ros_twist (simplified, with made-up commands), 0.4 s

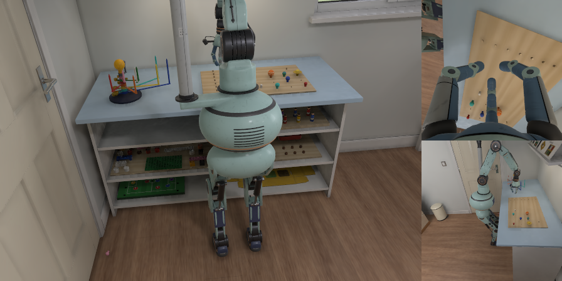R 352 5 933, -9 8 -99, 96 -27 -11, 32, tips 0 -24 146, 21 12 146, -21 12 146. Base. Camera -1275 254 1536, 84 -9 -54, -14 -99 -5

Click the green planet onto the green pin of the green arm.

twist: {linear: {x: 0.072, y: -0.266, z: -0.041}, angular: {x: -0.08, y: -0.06, z: -0.42}}
gripper: {position: 0.033}
thumb: {thumb_x: 0.000, thumb_y: 0.000, thumb_z: 0.000}
index: {index_x: 0.000, index_y: 0.000, index_z: 0.000}
middle: {middle_x: 0.000, middle_y: 0.000, middle_z: 0.000}
cmd_vel: {linear: {x: 0.000, y: 0.000}, angular: {z: 0.000}}
